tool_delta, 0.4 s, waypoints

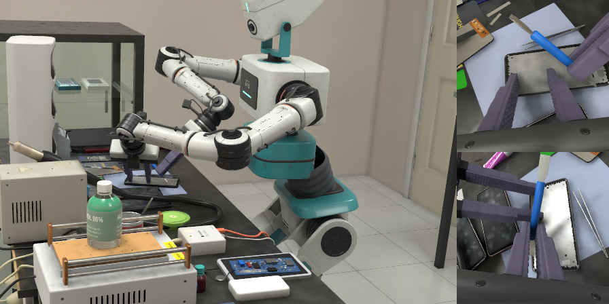R -165 597 1878, -65 71 -27, 17 48 86, 9. L -228 621 1874, 2 74 67, 100 0 -3, 42. Base. Camera 646, 1 27 96, 100 -5 0

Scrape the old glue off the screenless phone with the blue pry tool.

R499500505500499500491 L493500507500499501500 B500500499
